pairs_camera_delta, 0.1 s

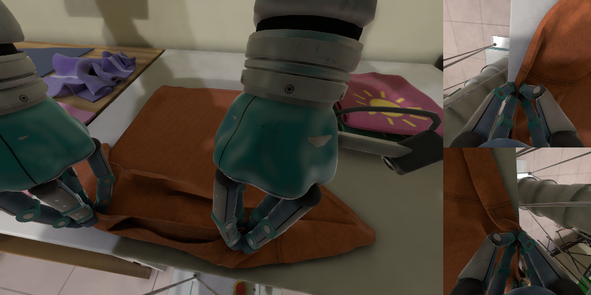R 22 80 160, -14 89 43, -83 13 -55, 1, tips 0 -7 123, 7 0 128, 0 8 126, -7 0 128. L -153 72 187, 1 81 59, -66 -44 61, 0, tips 0 8 124, 7 0 126, 0 -5 127, -9 0 126. Base. Head 9 49. Camera 232, 0 -66 -75

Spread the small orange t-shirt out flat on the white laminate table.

R: position x=+5 y=+11 z=-1 rotation rx=+2.1 ry=+0.6 rz=-0.2 grip=-1 thumb thumb_x=+0 thumb_y=+23 thumb_z=-16 index index_x=-41 index_y=+0 index_z=-32 middle middle_x=+0 middle_y=-37 middle_z=-32 ring ring_x=+41 ring_y=+0 ring_z=-31 | L: position x=-1 y=+3 z=+0 rotation rx=-0.8 ry=+0.3 rz=-0.2 thumb thumb_x=+0 thumb_y=-25 thumb_z=-18 index index_x=-37 index_y=+0 index_z=-31 middle middle_x=+0 middle_y=+40 middle_z=-31 ring ring_x=+37 ring_y=+0 ring_z=-31 | base forward=+0 left=+0 turn_left=+0.0
